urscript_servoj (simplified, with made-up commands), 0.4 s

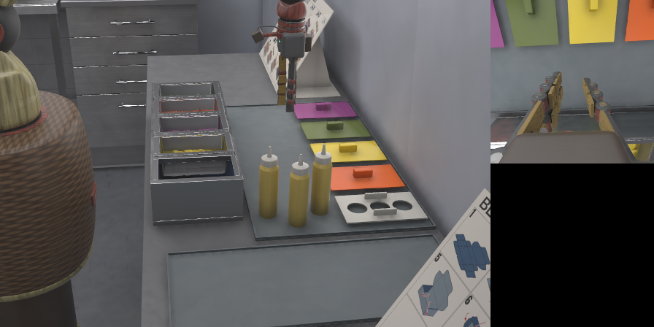R joints -21 31 30 71 0 47 19, 657 243 137, 0 0 -100, 4 -100 0, 34. Torso joints 355. Base. Camera 424 -1225 749, 8 88 -47, 100 -8 1
servoj([-0.3698, 0.5414, 0.5288, 1.2435, -0.0039, 0.8191, 0.3338])
rq_move(189)
set_torso([0.355])
set_base([0.000, 0.000, 0.0000])

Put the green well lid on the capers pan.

servoj([-0.3985, 0.8443, 0.3767, 0.9191, -0.0017, 0.9823, 0.3609])
